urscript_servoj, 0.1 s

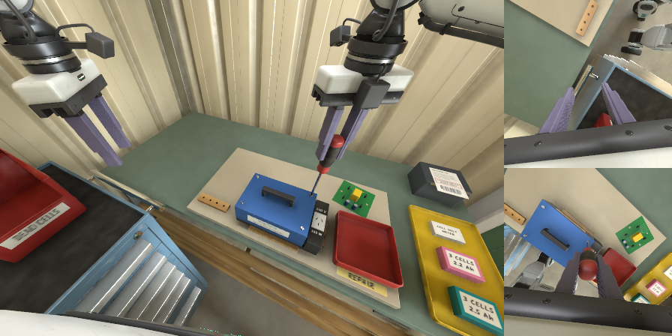R joints 112 29 -90 91 -70 100 -129, 457 -118 260, 0 0 -100, 23 -97 0, 29. L joints 108 67 -81 106 -76 112 -28, 400 350 257, 1 -1 -100, -94 -34 0, 54. Torso joints 377. Base. Head 8 45. Camera 150 12 498, 70 10 -71, 14 -99 0
servoj([1.9623, 0.5082, -1.5735, 1.5894, -1.2241, 1.7456, -2.2589]) # right
rq_move(198) # right
servoj([1.8818, 1.1758, -1.4114, 1.8430, -1.3211, 1.9552, -0.4933]) # left
rq_move(148) # left
set_torso([0.377])
set_base([0.000, 0.000, 0.0000])
set_head([0.1383, 0.7869])

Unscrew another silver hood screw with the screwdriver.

servoj([1.9277, 0.5084, -1.5276, 1.5856, -1.2512, 1.7743, -2.6185]) # right
rq_move(255) # right
servoj([1.8814, 1.1757, -1.4116, 1.8420, -1.3212, 1.9554, -0.4940]) # left
set_base([0.000, 0.000, -0.0001])
